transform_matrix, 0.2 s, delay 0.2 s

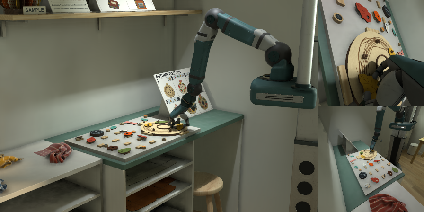R 539 -113 33, -13 -26 -96, 97 17 -18, 20, tips 17 23 107, 17 70 108, 6 44 68. Base. Camera -126 1932 676, 35 -91 -24, -93 -36 0
matrix: -0.209 0.969 -0.131 0.539 0.949 0.169 -0.265 -0.113 -0.235 -0.180 -0.955 0.033; gripper: 0.020; thumb: 0.017 0.023 0.107; index: 0.017 0.070 0.108; middle: 0.006 0.044 0.068
base: 0.000 0.000 0.000

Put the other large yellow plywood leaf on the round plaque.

matrix: -0.208 0.969 -0.132 0.539 0.949 0.168 -0.267 -0.113 -0.236 -0.181 -0.955 0.032; gripper: 0.026; thumb: 0.016 0.017 0.107; index: 0.016 0.075 0.108
